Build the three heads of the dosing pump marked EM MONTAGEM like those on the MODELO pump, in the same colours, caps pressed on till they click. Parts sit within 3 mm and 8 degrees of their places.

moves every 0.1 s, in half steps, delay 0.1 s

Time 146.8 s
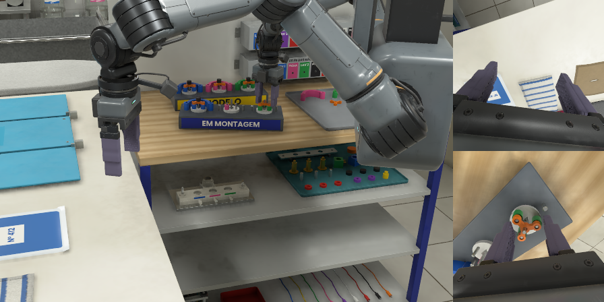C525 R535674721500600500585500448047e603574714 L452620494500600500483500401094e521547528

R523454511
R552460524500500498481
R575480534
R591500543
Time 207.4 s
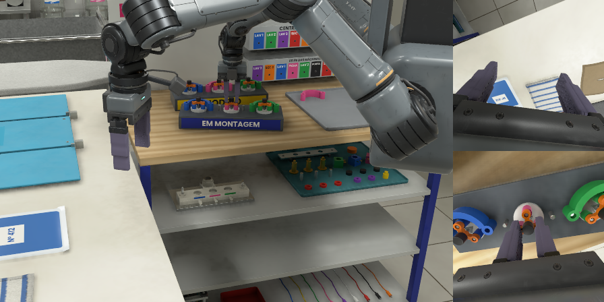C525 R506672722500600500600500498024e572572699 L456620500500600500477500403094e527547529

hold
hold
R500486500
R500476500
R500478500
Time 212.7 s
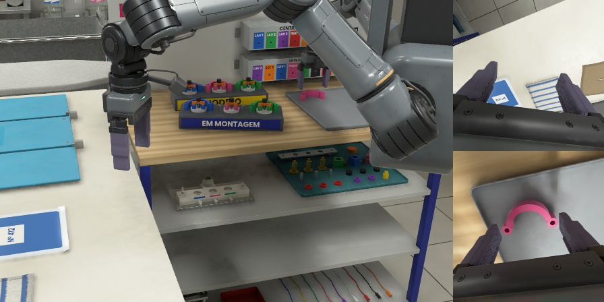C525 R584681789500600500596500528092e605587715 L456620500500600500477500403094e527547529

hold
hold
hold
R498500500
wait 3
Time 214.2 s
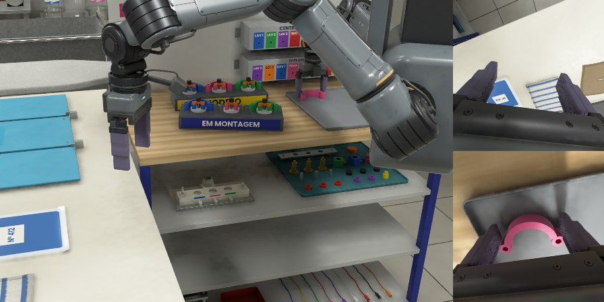C525 R583691792500600500596500529092e601595716 L456620500500600500477500403094e527547529

hold
R500500500500500500481
hold
hold
hold
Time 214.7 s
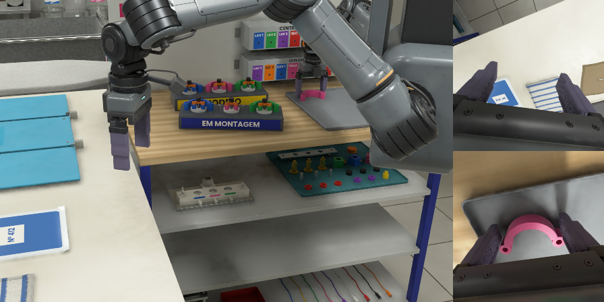C525 R583691792500600500596500529081e601595716 L456620500500600500477500403094e527547529

hold
hold
R500500500500500500493
R500500500500500500504
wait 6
R500482500
R498462499
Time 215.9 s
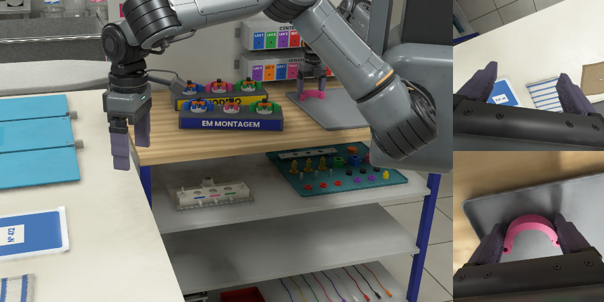C525 R583689792500600500596500529078e601594716 L456620500500600500477500403094e527547529

R485438491500502500500
R472426478
R450436459500506500500
R432456443500510498500
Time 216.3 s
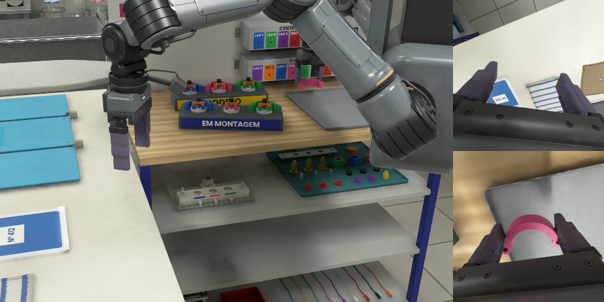C525 R577676787499600500596500526078e602582713 L456620500500600500477500403094e527547529

R423468435500510498500
R421470435498510500500
R421470435498510500500
R421474435500508500500
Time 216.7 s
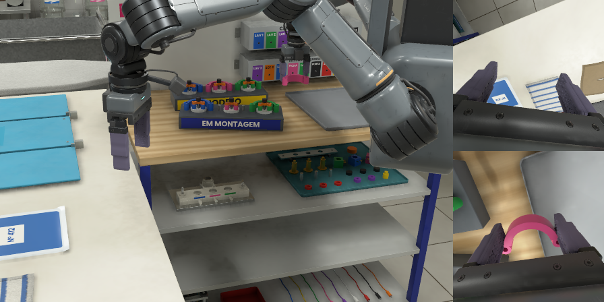C525 R560669773500600500598500519078e600574710 L456620500500600500477500403094e527547529

R419480434500508500500
R419484434498510500500
R419490434498510500500
R419496434500510500500
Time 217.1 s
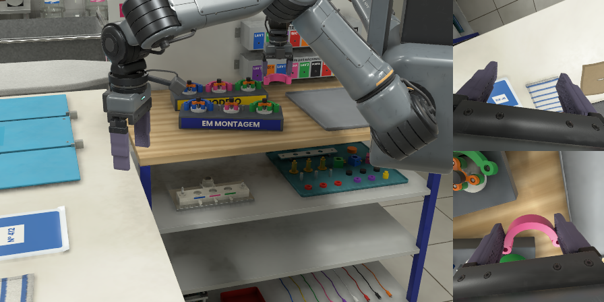C525 R542665758500600500599500512078e594570706 L456620500500600500477500403094e527547529

R419498434500510500500
R419500432498510500500
R419500434500510500500
R419500434500510502500
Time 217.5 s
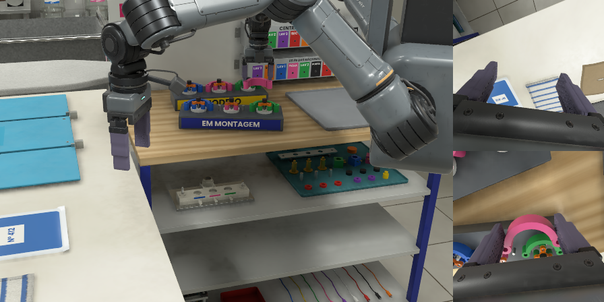C525 R524665743501600500600499504078e584569703 L456620500500600500477500403094e527547529

R421500434500508502500
R426500438498506500500
R442498453498504500500
R461498469
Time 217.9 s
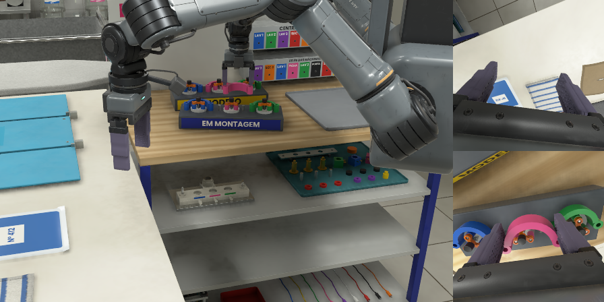C525 R509665731500600500600500499078e576569699 L456620500500600500477500403094e527547529

R482500486500502500500
hold
R500500500
hold
R500502500
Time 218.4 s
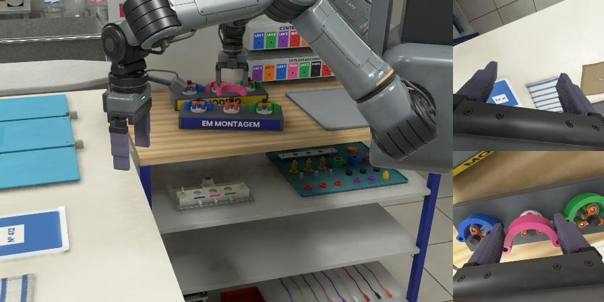C525 R506665728500600500600500498078e572569697 L456620500500600500477500403094e527547529

R502516500
R501530498
R501538498
R500540500
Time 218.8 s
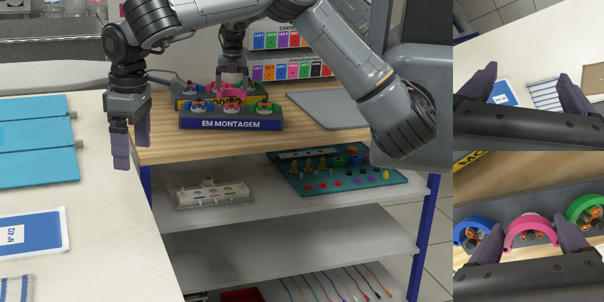C525 R506671728500600500600500498078e571572698 L456620500500600500477500403094e527547529

R500534500
R498524500
R500524500
R500524500500500500510
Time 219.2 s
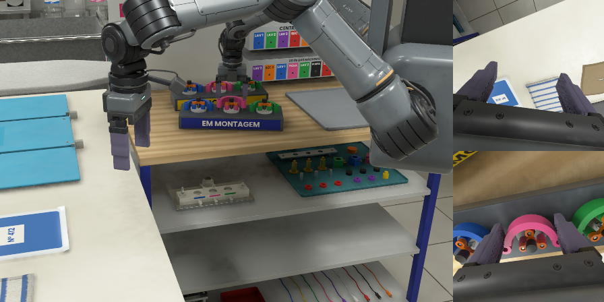C525 R506677728500600500600500498078e570575699 L456620500500600500477500403094e527547529

R500516500500500500509
R500504500
hold
hold
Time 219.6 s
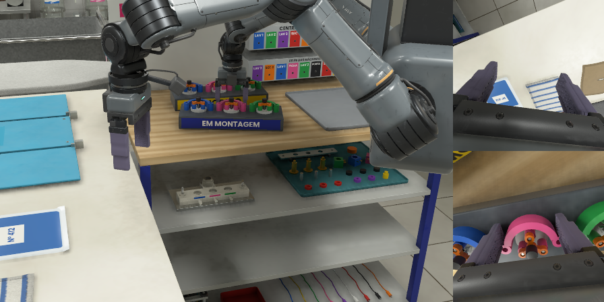C525 R506679728500600500600500498088e570576699 L456620500500600500477500403094e527547529

hold
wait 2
R500486500
R500470500
R500454500
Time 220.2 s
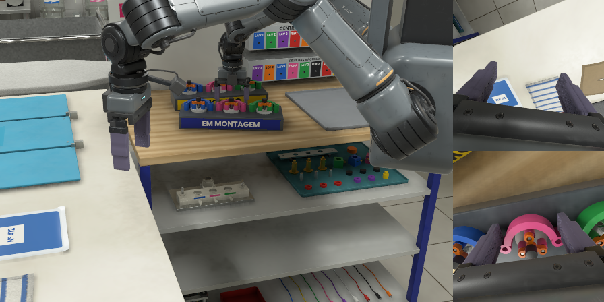C525 R506677728500600500600500498087e570575699 L456620500500600500477500403094e527547529

R500444500500500500507e513476495
R500428500e512470491
R500416500
R498410500
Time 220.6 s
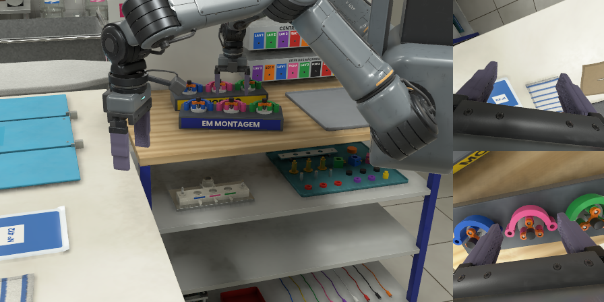C525 R506663728500600500600500498090e573568697 L456620500500600500477500403094e527547529

R500416500
R500436500e503478487
R500458500e501494496
R500482500
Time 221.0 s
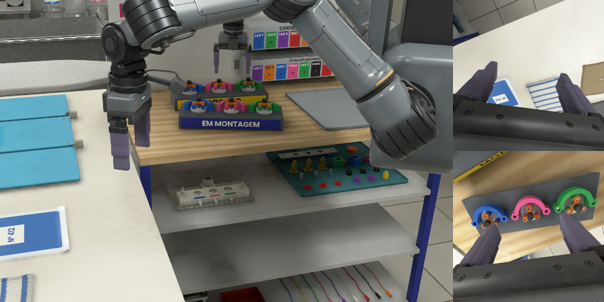C525 R506647728500600500600500498094e574562694 L456620500500600500477500403094e527547529

hold
hold
R500500500
hold
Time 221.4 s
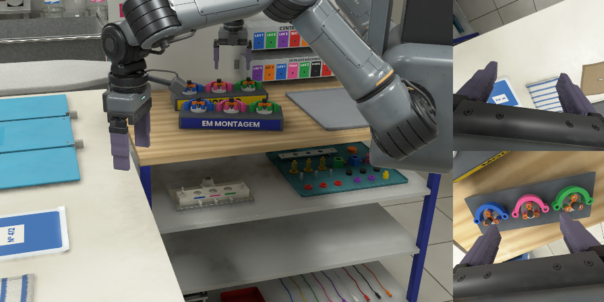C525 R506646728500600500600500498094e573562693 L456620500500600500477500403094e527547529

hold
hold
hold
hold
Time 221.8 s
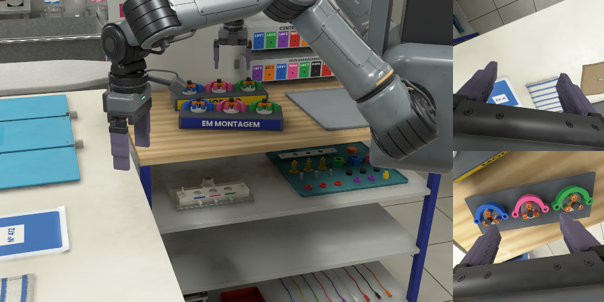C525 R506645728500600500600500498094e573562693 L456620500500600500477500403094e527547529

hold
hold
hold
hold
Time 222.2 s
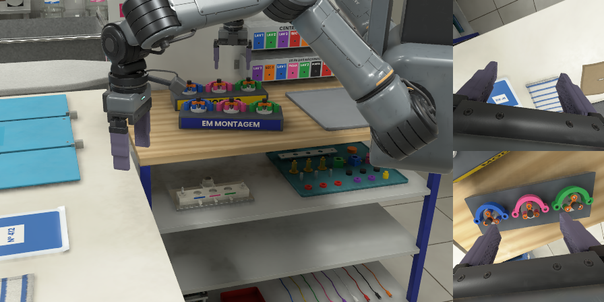C525 R506645728500600500600500498094e573562693 L456620500500600500477500403094e527547529

done
